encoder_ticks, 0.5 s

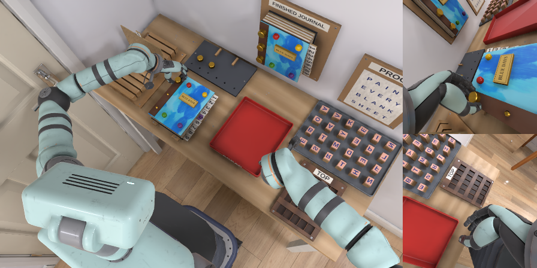R joints 104 79 -89 133 -102 82 -17, 391 -157 168, 28 65 -71, -28 -65 -70, 19, tips 12 24 104, 20 55 105, 5 56 105. L joints 48 67 -39 98 94 -66 18, 547 277 64, -1 1 -100, -82 57 2, 25, tips 13 -21 105, 20 -58 105, 5 -59 105. Torso joints 243. Base. Camera 163 -223 1029, 24 29 -92, 54 -83 -12
3234,2948,1036,3558,890,2978,1855,19,12,24,104,20,55,105,5,56,105,2591,2807,1608,3161,3113,1292,2258,25,13,-21,105,20,-58,105,5,-59,105,243,0,0,2048

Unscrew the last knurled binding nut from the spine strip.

3234,2949,1037,3559,890,2978,1855,20,12,23,104,20,56,106,5,56,105,2735,2650,1607,2779,3633,816,1525,23,13,-23,105,20,-56,105,5,-56,105,242,0,0,2048
